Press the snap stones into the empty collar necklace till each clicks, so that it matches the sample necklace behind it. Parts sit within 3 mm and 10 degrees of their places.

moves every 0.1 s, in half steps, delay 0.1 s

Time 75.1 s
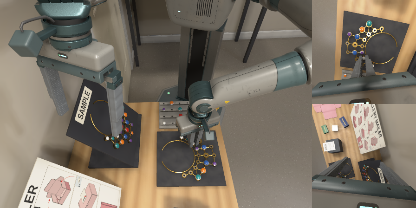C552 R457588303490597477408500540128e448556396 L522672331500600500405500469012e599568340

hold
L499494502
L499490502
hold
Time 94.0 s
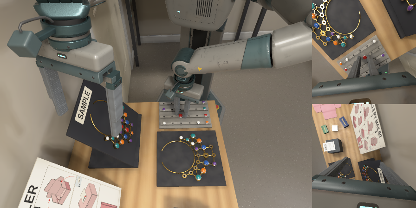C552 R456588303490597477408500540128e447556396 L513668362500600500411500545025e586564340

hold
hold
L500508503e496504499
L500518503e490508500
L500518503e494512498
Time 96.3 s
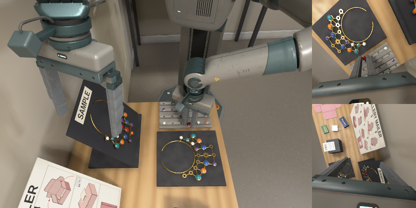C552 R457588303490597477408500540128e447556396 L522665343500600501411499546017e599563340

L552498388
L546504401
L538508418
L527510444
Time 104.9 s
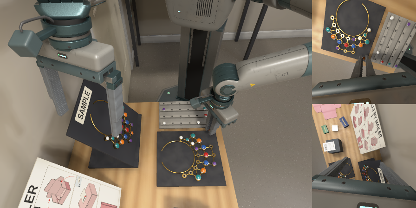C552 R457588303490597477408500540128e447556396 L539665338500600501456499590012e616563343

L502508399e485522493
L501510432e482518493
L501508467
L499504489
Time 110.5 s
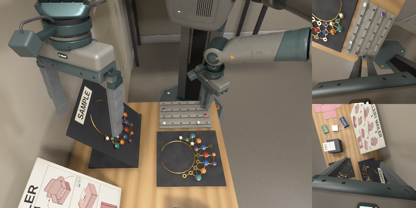C552 R457588303490597477408500540128e448555396 L539667374500600499447501585018e608563341

L498502524
hold
hold
hold
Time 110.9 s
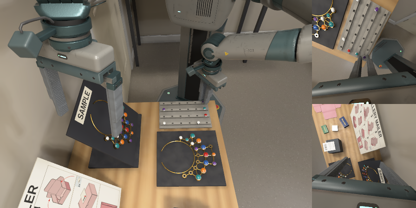C552 R457588303490597477408500540128e448556396 L539668379501600500445501584018e604564340

L500500503
L500502503
L500510503
L499520504
L499518504
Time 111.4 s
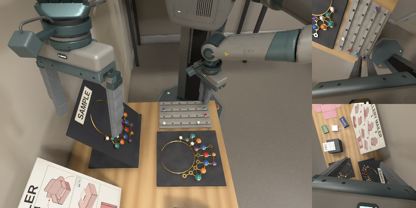C552 R457588303490597477408500540128e447556396 L539669379501600500445500584018e604566340

L499510502499500502500
L499500502
hold
hold
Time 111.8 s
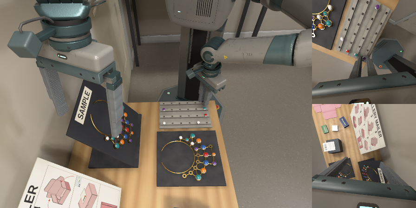C552 R457588303490597477408500540128e447556396 L539671379500600500445500584018e604567340

hold
L499498502500500500483
hold
hold
hold
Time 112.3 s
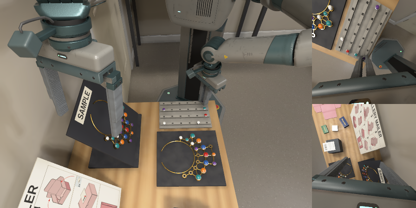C552 R457588303490597477408500540128e447556396 L539671379500600500445500584012e604567340

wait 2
L500486503
L500474500
L498470486
L499476466
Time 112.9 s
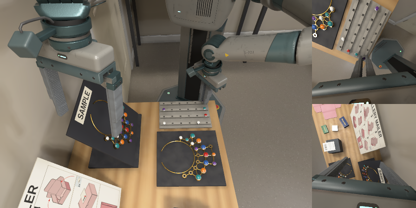C552 R457588303490597477408500540128e447556396 L539669379500600500445500584012e605566340

L499484440e529482508
L498488419e538484507
L498490403e538490507
L499494396e533498506
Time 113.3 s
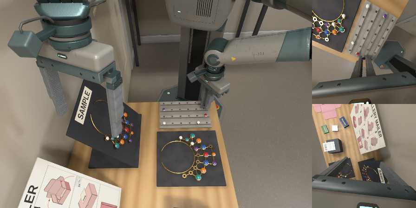C552 R457588303490597477408500540128e447556396 L539666368500600500445500584012e610562342

L498498391e525504504
L498498388e516506503
L498498388e510508500
L498498391e501510498
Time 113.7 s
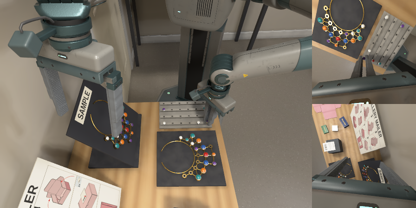C552 R457588303490597477408500540128e447556396 L538666346500600501445499584012e615562343

L500504405
L499510422
L500512446
L498508468
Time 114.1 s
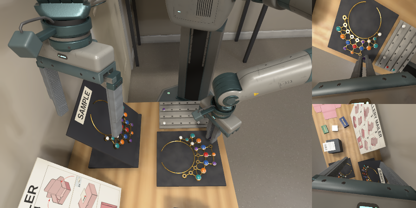C552 R457588303490597477408500540128e447556396 L538667332500600501445499584012e616564342

L498502483
hold
hold
hold
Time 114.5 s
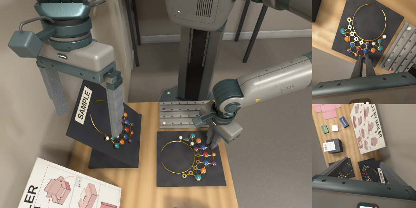C552 R457588303490597477408500540128e447556396 L538668328500600500445500584012e615566342

L499508504
L499516504
L500522503
L499520502
L499512502
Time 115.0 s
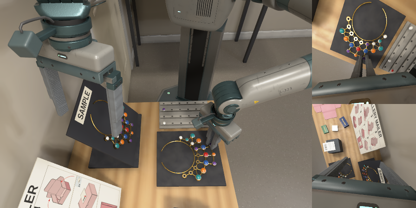C552 R457588303490597477408500540128e447556396 L538670329500600500445500584012e615567342

hold
hold
hold
L500512503
L500520503
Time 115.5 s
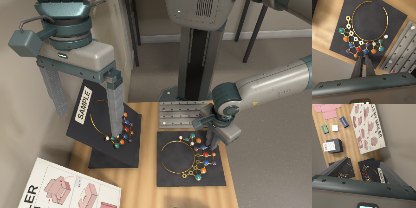C552 R457588303490597477408500540128e447556396 L538671328500600500445500584012e614568342

hold
hold
L500508503
L500500503e493496499
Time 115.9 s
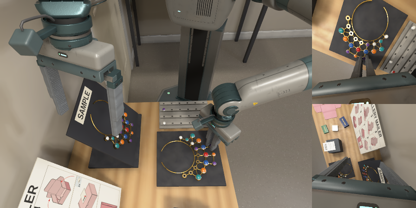C552 R457588303490597477408500540128e448556396 L538672329500600499445500584012e614568342

L500498503
hold
hold
hold
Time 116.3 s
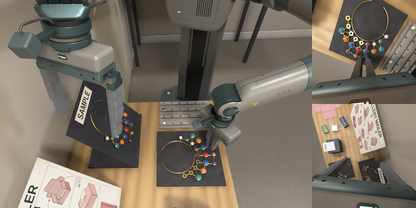C552 R457588303490597477408500540128e448556396 L538672328500600500445500584012e614567342

hold
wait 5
L500494503
L500492503
hold
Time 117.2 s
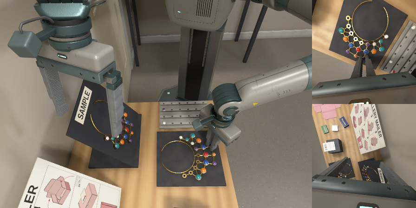C552 R457588303490597477408500540128e447556396 L538672329500600500445500584012e614567342

L499492502
L499494502
hold
hold
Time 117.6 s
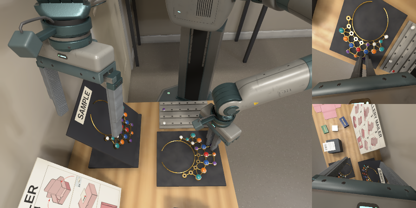C552 R457588303490597477408500540128e447556396 L538671328500600500445500584012e614567342

L499502502
L497506503
L499506504
L500502503500500500510
L500502503500500500506
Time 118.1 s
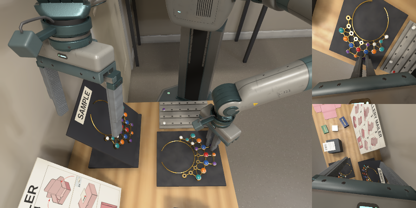C552 R457588303490597477408500540128e447556396 L538672328500600500445500584022e614567342

L500498503
L499488502
L499476507500498500500
L499468527500492500500
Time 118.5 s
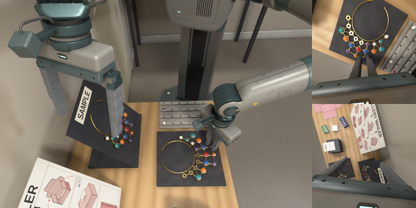C552 R457588303490597477408500540128e447556396 L538671328500600500445500584018e614567342

L497470554500484500500
L498478588500478500500
L497486613500476500500e492482501
L497494628501476498500e481488498
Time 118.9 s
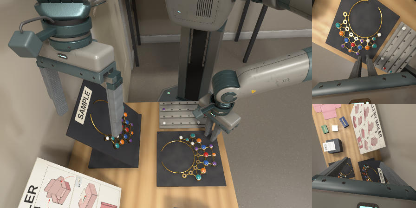C552 R457588303490597477408500540128e447556396 L538667338500600500437500578018e616565342

L497500628501476498500e475492496
L498506604503480500500e475504496
L499510571502484501500
L500508538
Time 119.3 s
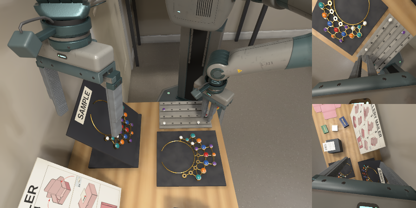C552 R456588303490597477408500540128e447556396 L538667358500600500427500569018e613562342

hold
hold
hold
hold
L497510503
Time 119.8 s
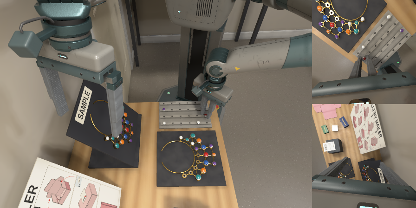C552 R457588303490597477408500540128e448556396 L538668361500600500426500567018e612563342

L497518503
L499518502
L499508502
hold
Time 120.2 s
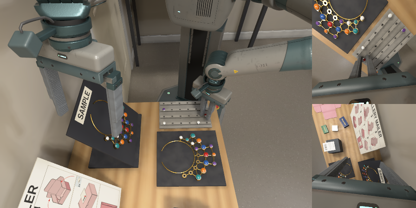C552 R457588303490597477408500540128e448556396 L538671361500600500426500567018e611565341

hold
hold
L500498503500500500482
hold
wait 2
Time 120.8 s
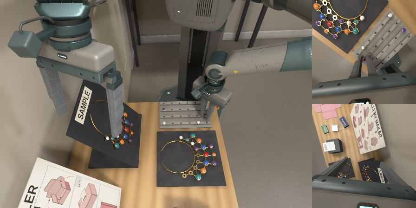C552 R457588303490597477408500540128e448556396 L538671361500600500426499567018e611565341

hold
hold
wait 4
L499484502
L498472499
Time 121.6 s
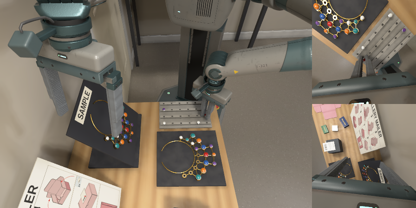C552 R457588303490597477408500540128e448556396 L538671361500600500426499567012e611565341

L493468484
L488474464
L479482440
L473488419e481498498
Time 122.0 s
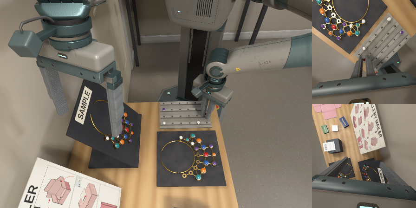C552 R457588303490597477408500540128e448556396 L537667358500600500426499567012e612563342

L467494401498500499500e475498496
L464498392
L463498386
L465498387
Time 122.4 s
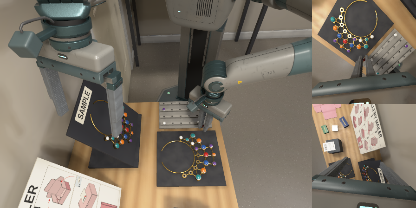C552 R457588303490597477408500540128e447556396 L532666342500600501426500567012e609563341

L469504401
L473510419e462522493
L481512444e464516494
L488508464
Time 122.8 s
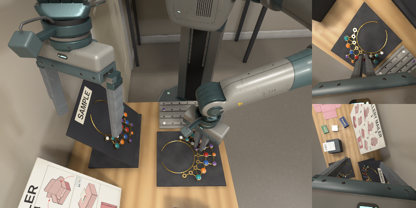C552 R457588303490597477408500540128e447556396 L526667324500600501426500567012e603566340

L493504484
hold
hold
hold
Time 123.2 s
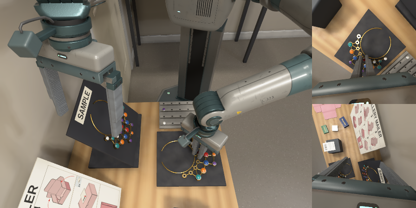C552 R457588303490597477408500540128e447556396 L525668319500600500426500567012e601567340

L500506503
L500516503
L502520501
L499520502
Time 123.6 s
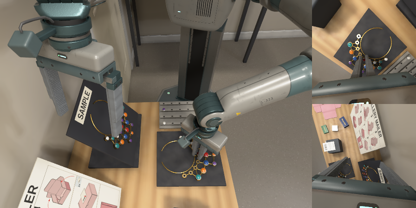C552 R457588303490597477408500540128e447556396 L525670319500600500426500567012e600568340

L499512502
hold
hold
hold
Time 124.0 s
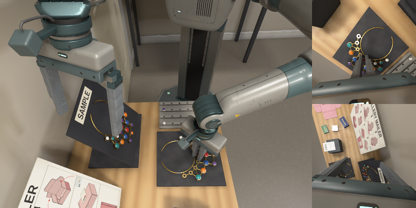C552 R457588303490597477408500540128e447555396 L525671319500600500426500567012e600570339

L500512503
L500518503
L500520503
hold
L499510502
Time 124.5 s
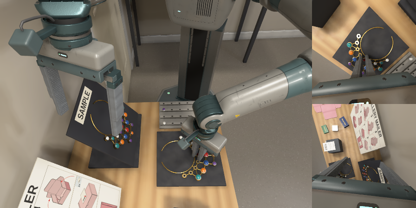C552 R457588303490597477408500540128e447556396 L525672319500600500426500567012e600570339

L499502502
L500500503
hold
hold
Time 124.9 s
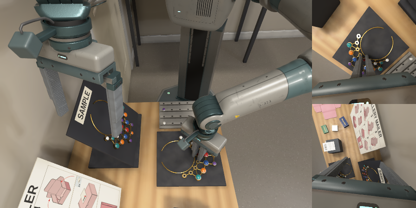C552 R457588303490597477408500540128e448556396 L525672319500600500426500567012e600570339

hold
hold
L499500502500500500510
L499500502500500500506
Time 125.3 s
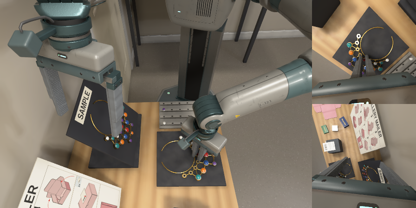C552 R457588303490597477408500540128e447555396 L525672319500600500426500567012e600570339

hold
hold
L500496503
L500488503
L498478506
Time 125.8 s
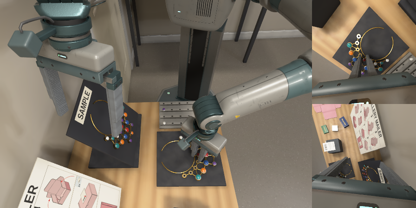C552 R457588303490597477408500540128e447555396 L525672319500600500426500567018e600570339

L488474521500504500500
L477476541500508500500
L463480565500512500500e469484501
L451482584500512500500e456482501
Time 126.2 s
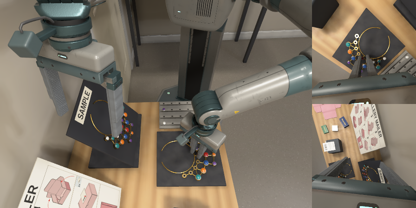C552 R457588303490597477408500540128e447555396 L523669322500600500427500568018e600568340

L441488602500514500500e443486500
L437492611500514500500e435490501
L433496615500514500500e426496502
L432496617500512500500e418492506
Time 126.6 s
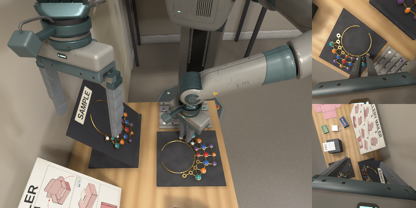C552 R457588303490597477408500540128e447555396 L514667337500600500433500574018e592564340

L433496618500512500500
L436496615500514500500
L443502603502514501500
L452510585503512500500
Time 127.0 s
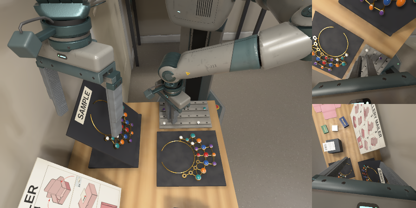C552 R456588303490597477408500540128e447556396 L502666357500600499439501579018e577563341

L468512559502510501500
L479508539502508501500
L490504522
hold
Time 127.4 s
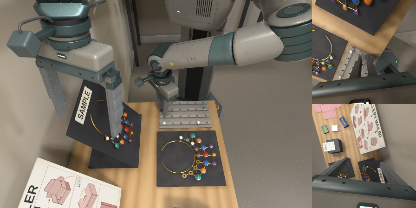C552 R456588303490597477408500540128e447555396 L495668370500600500444500583018e567565343

L499500504500502500500
hold
L502498501
L502500501
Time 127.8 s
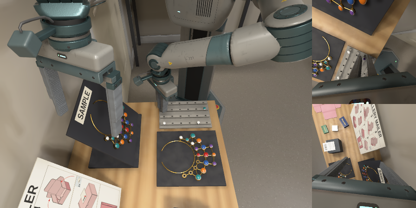C552 R456588303490597477408500540128e447556396 L495668370500600500445500584018e567565343

L502508501
L502518501e496512499
L502518501
hold
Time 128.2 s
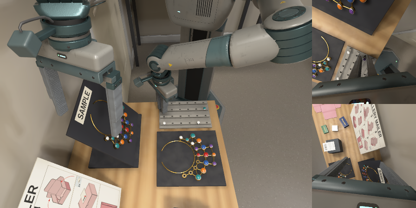C552 R456588303490597477408500540128e447556396 L495671370500600500445500584018e566566343

hold
L500498503
L500498503500500500483
hold
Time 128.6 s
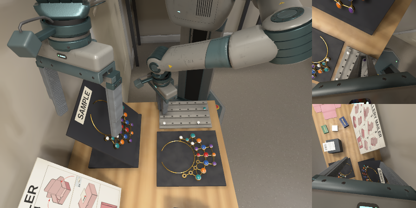C552 R456588303490597477408500540128e447556396 L495671370500600500445500584015e566566343

hold
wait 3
L502484501
L503474500
L508470486
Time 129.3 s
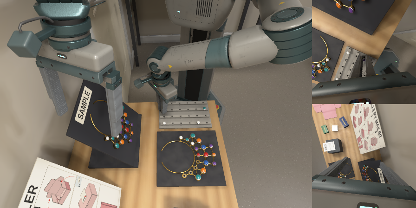C552 R456588303490597477408500540128e447556396 L495671370500600500445500584012e566566343

L518478468
L530484444
L539486423
L547490410e564496490
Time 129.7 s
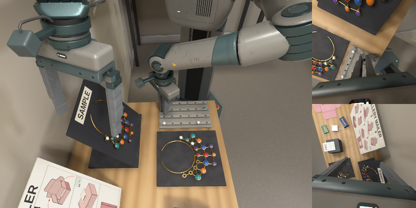C552 R456588303490597477408500540128e447556396 L497667365500600500445500584012e571564342

L552494400e567504490
L553496396e563506492
L553498396
L553500396
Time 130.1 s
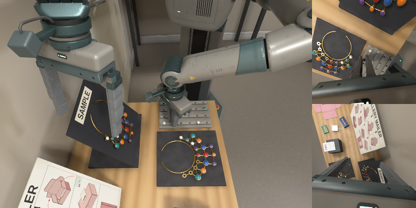C552 R457588303490597477408500540128e447555396 L506665348500600501445499584012e584564340

L554500395
L554500395
L553500399
L546506411e524516499
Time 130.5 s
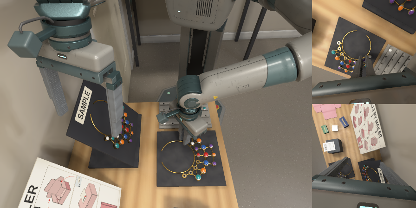C552 R457588303490597477408500540128e447555396 L515666329500600501445499584012e594566340

L536510426
L526510449
L516506467
L510502485
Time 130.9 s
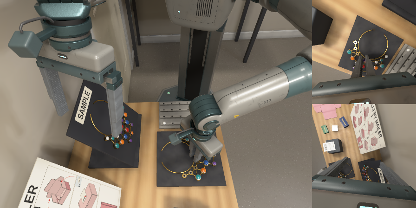C552 R457588303490597477408500540128e447556396 L522667315500600501445499584012e598569339

hold
hold
hold
hold
